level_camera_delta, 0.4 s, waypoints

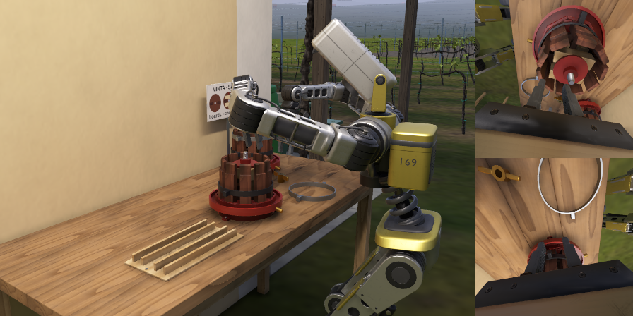R 176 417 1668, -10 99 -11, 80 1 -60, 34. L 53 352 1496, 18 95 25, -80 -1 60, 34. Base. Camera 598, 0 26 97, 100 1 0

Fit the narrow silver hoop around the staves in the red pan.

R602564568500500499500 L604551571493500505500 B500500500
